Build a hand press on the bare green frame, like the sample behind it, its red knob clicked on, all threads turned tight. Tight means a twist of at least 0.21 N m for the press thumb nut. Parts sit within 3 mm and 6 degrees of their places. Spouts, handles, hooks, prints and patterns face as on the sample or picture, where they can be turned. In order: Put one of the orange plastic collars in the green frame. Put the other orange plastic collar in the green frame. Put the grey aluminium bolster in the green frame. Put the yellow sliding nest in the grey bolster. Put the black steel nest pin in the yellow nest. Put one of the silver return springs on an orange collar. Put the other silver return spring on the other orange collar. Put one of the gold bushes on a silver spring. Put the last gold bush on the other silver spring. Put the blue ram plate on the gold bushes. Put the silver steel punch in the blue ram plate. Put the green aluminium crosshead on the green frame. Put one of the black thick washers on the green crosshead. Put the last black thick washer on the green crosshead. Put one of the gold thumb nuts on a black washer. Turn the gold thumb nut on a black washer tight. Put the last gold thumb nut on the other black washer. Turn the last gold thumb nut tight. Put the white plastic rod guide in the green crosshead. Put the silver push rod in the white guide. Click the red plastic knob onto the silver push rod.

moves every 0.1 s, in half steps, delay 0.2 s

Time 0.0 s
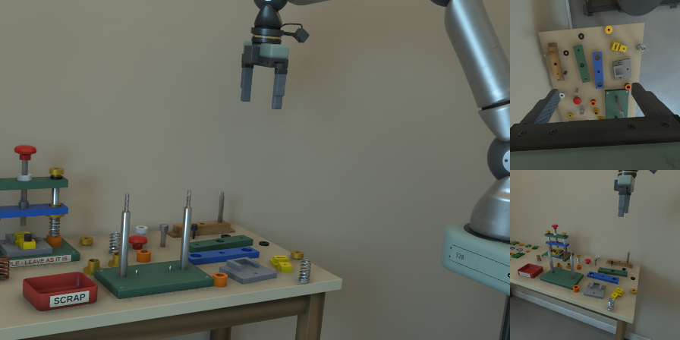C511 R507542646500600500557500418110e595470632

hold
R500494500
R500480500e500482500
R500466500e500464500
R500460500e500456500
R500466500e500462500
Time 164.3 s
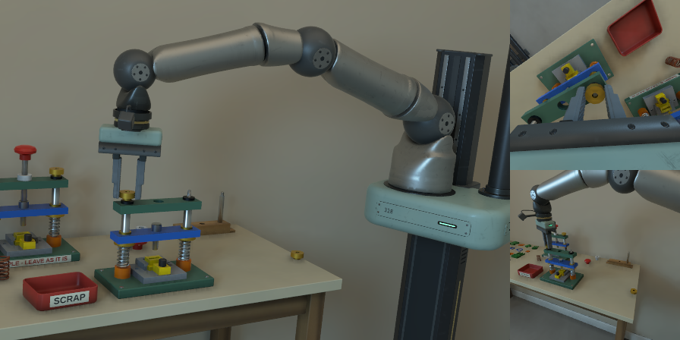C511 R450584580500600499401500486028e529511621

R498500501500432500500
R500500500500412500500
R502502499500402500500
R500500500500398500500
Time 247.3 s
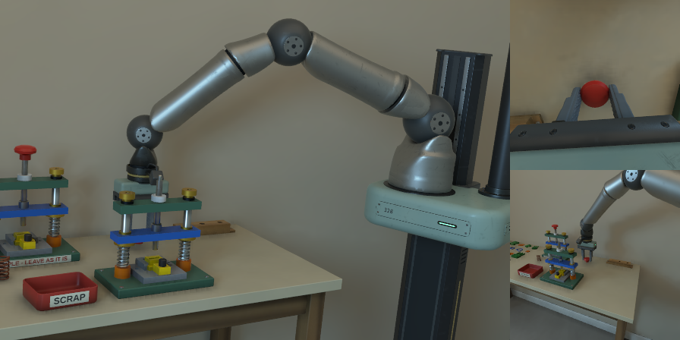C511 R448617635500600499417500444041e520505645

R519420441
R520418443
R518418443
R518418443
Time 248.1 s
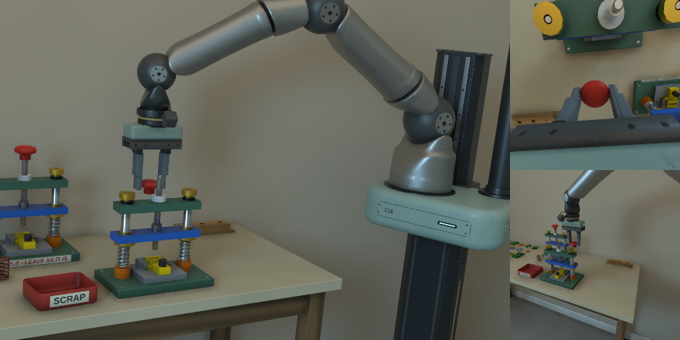C511 R456582610500600500417500444041e535488635

R520434438e521486486
R522460436500498500500e514496484
R520488438
R516506452
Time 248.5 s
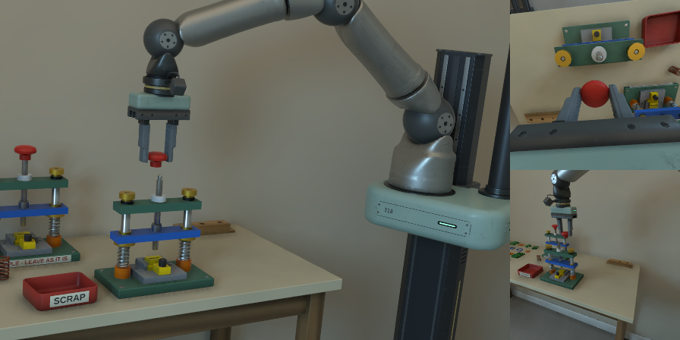C511 R460568597500600500417500444041e540485632

R510510468
R505506486
hold
hold
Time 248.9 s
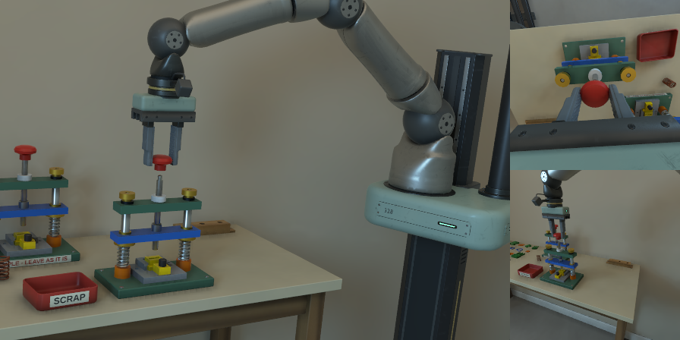C511 R463569589500600500417500444041e541486628

R500500500
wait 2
R500504500
R500508500
R500510500
R501510502500502500500
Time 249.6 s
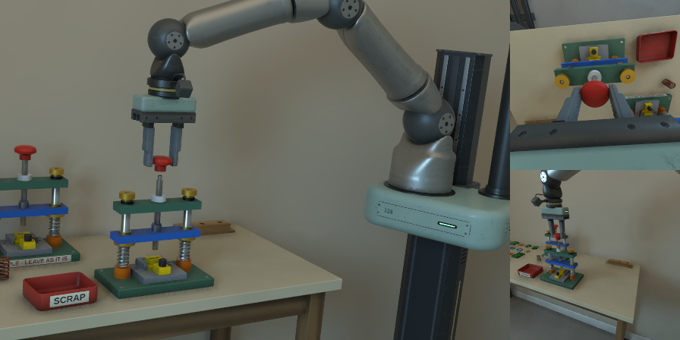C511 R463570589500600500417500444041e541487628

R501512502
R500512500
R499512498
R500510500
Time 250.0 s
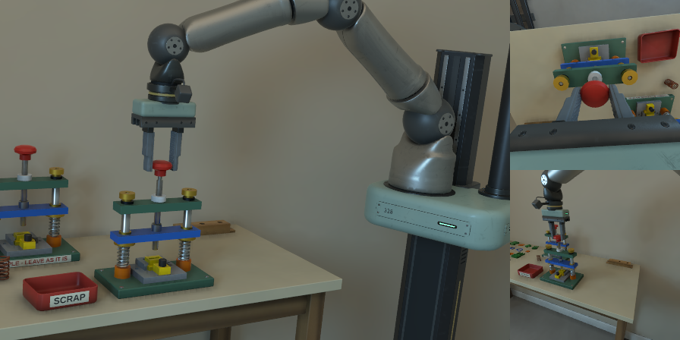C511 R463572590500600500417500444041e540487628

R500506500
hold
hold
R500506500
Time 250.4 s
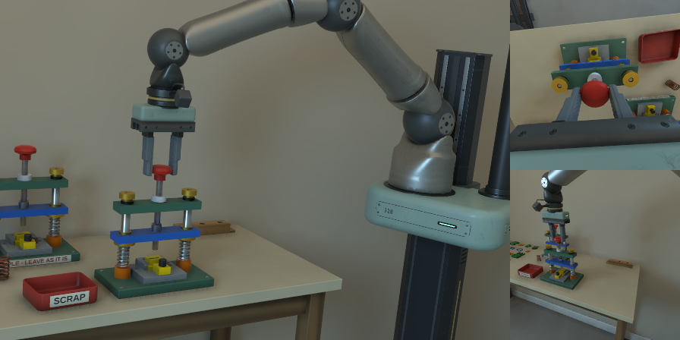C511 R463574589500600499417500444041e540488628

R500510500
R500514500
R500518500
R500520500
R500524500
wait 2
R500528500
R500534500
R501538502
R502540501
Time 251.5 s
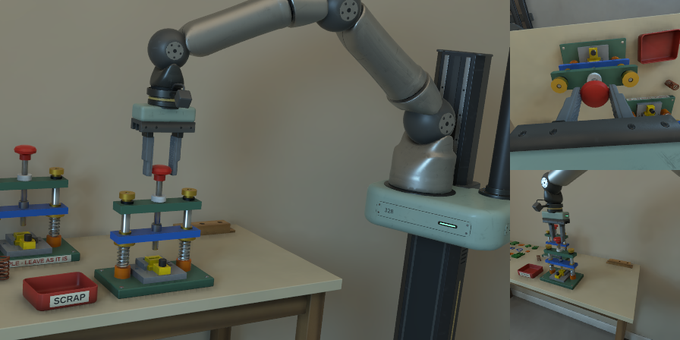C511 R463574589500600499417499444041e540488627

R500540500
hold
hold
hold
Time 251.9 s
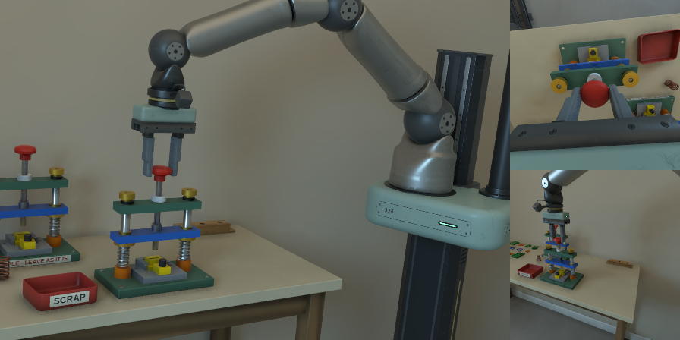C511 R463574589499600499417499444041e540488627

R501530502
R501518502
R500510500
R500502500
R500500500
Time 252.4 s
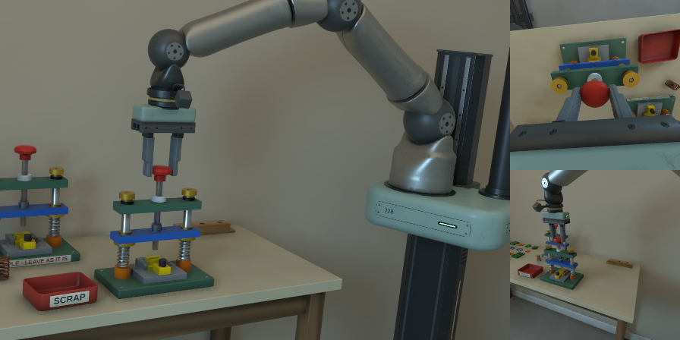C511 R463574589500600499417500444041e540488628

hold
hold
R500500500500500500524
hold
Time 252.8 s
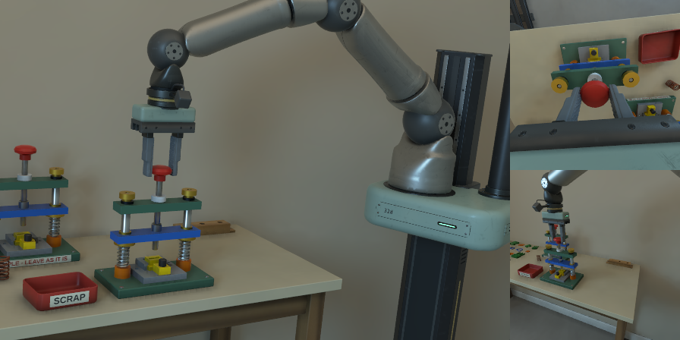C511 R463574589500600500417500444041e540488628

hold
hold
R500492500
R502476499
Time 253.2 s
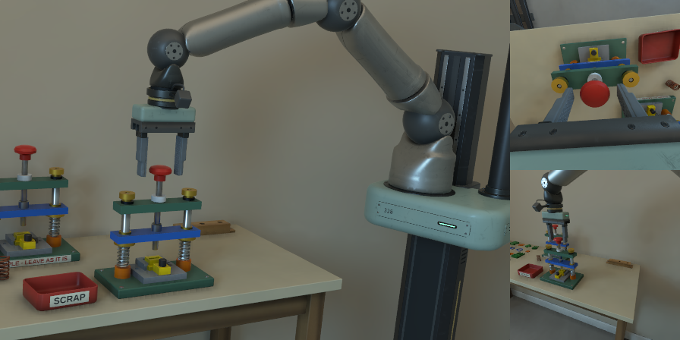C511 R463574589500600500417500444065e540488628

R507456488
R519444470
R528444459
R531454454
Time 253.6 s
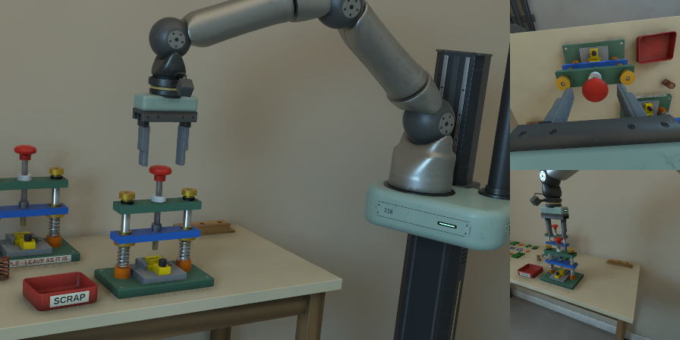C511 R465565586500600499417500444065e543485627

R528466459
R521478469
R512486482
hold
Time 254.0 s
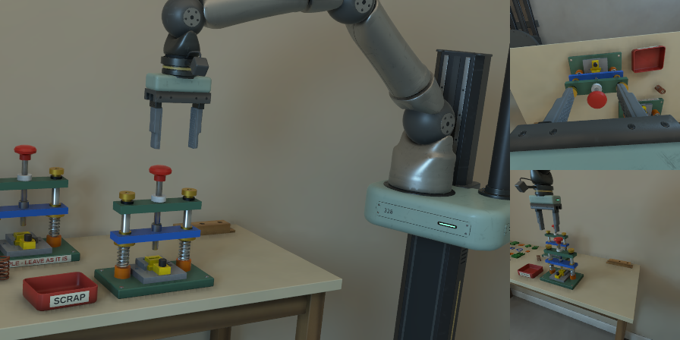C511 R471557578500600500417500444065e547483625

R501500498
hold
hold
hold
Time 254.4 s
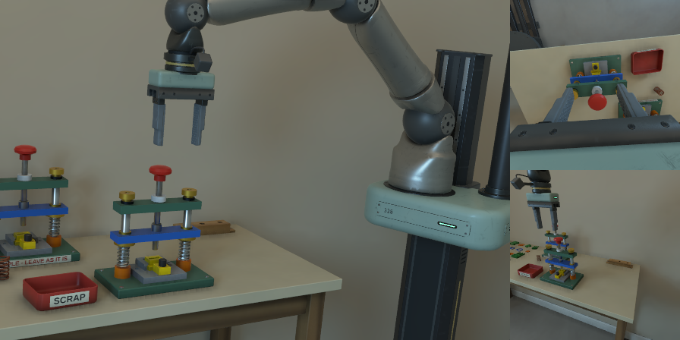C511 R471556577500600500417500444065e547483624

hold
hold
hold
hold
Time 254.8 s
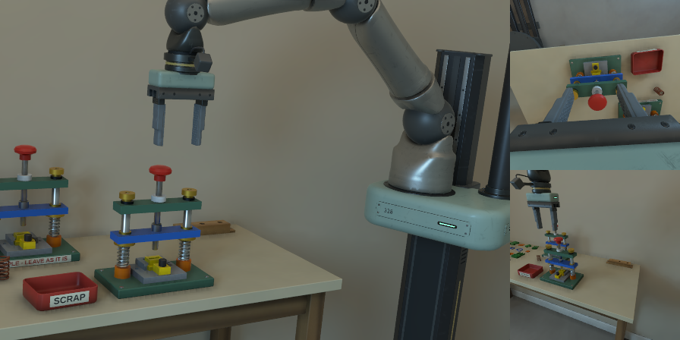C511 R471557577500600500417500444065e547483624

hold
hold
hold
hold
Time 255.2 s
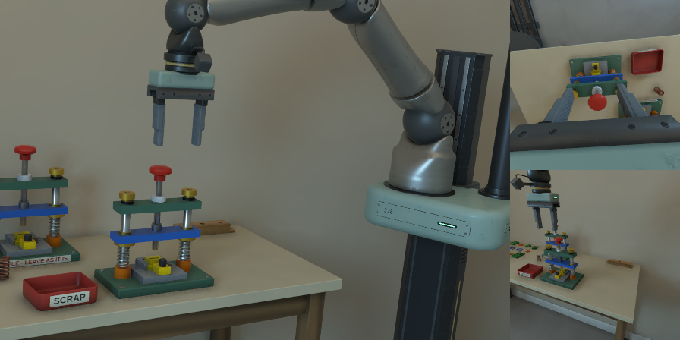C511 R471557577500600500417500444065e547483624

done
